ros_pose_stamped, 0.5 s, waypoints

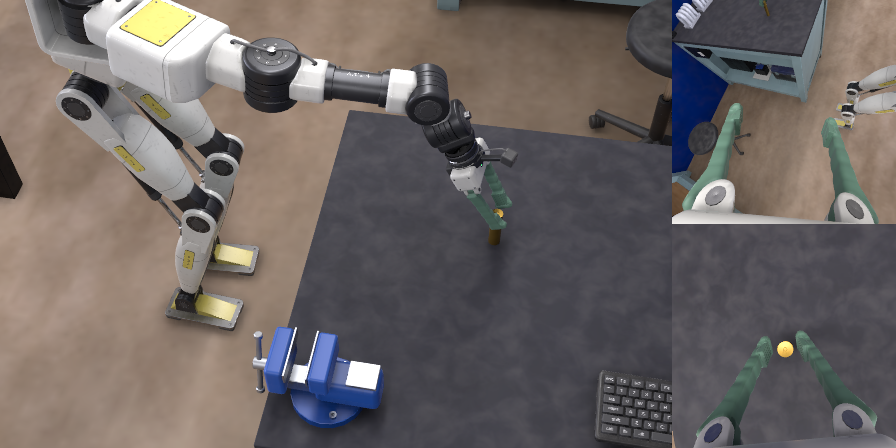R 861 -368 994, 46 -4 -89, -9 -100 0, 39. L 327 448 1317, 38 -56 -73, -92 -20 -33, 124. Camera 887 -1603 2518, -17 59 -79, 98 21 -6
right_pose: {position: {x: 0.8607, y: -0.3677, z: 0.9939}, orientation: {x: 0.971, y: -0.046, z: 0.236, w: 0.010}}
right_gripper: {position: 0.0385}
left_pose: {position: {x: 0.3273, y: 0.4483, z: 1.3173}, orientation: {x: 0.687, y: -0.628, z: 0.357, w: 0.084}}
left_gripper: {position: 0.1240}

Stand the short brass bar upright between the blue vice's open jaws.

right_pose: {position: {x: 0.8607, y: -0.3677, z: 0.9939}, orientation: {x: 0.971, y: -0.046, z: 0.236, w: 0.009}}
right_gripper: {position: 0.0000}
left_pose: {position: {x: 0.3270, y: 0.4481, z: 1.3175}, orientation: {x: 0.687, y: -0.628, z: 0.357, w: 0.084}}
